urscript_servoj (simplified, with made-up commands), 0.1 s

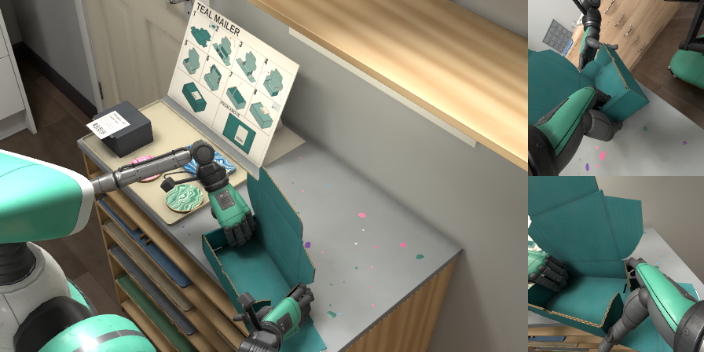R joints 0 27 -21 112 29 -33 58, 485 -71 850, 23 77 -59, 96 -26 4, 96, tips 10 -33 109, 21 126 110, 4 125 112, -12 122 112, -29 118 92. L joints 47 26 -36 72 77 -83 -83, 537 120 846, 16 -3 -99, 23 97 0, 3, tips 14 -39 122, 21 -57 123, 5 -58 123, -12 -59 120, -27 -62 109. Torso joints 285. Base. Camera -104 -717 2083, 47 53 -70, 75 -66 1
right: servoj([0.0012, 0.4788, -0.3616, 1.9523, 0.5107, -0.5690, 1.0149])
right: rq_move(0)
right: set_thumb([0.010, -0.033, 0.109])
right: set_index([0.021, 0.126, 0.110])
right: set_middle([0.004, 0.125, 0.112])
right: set_ring([-0.012, 0.122, 0.112])
right: set_little([-0.029, 0.118, 0.092])
left: servoj([0.8209, 0.4489, -0.6366, 1.2628, 1.3370, -1.4538, -1.4566])
left: rq_move(246)
left: set_thumb([0.014, -0.039, 0.122])
left: set_index([0.021, -0.057, 0.123])
left: set_middle([0.005, -0.058, 0.123])
left: set_ring([-0.012, -0.059, 0.120])
left: set_little([-0.027, -0.062, 0.109])
set_torso([0.285])
set_base([0.000, 0.000, 0.0000])

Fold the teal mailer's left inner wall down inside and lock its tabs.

right: servoj([0.0000, 0.4615, -0.3604, 1.9514, 0.4894, -0.5754, 1.0220])
right: set_thumb([0.015, -0.029, 0.112])
right: set_index([0.022, 0.123, 0.112])
left: servoj([0.8157, 0.4461, -0.6401, 1.2621, 1.3372, -1.4495, -1.4604])
left: rq_move(255)
left: set_thumb([0.021, -0.074, 0.102])
left: set_index([0.020, -0.042, 0.116])
left: set_middle([0.005, -0.051, 0.119])
left: set_ring([-0.012, -0.056, 0.119])
set_base([0.000, 0.000, -0.0004])
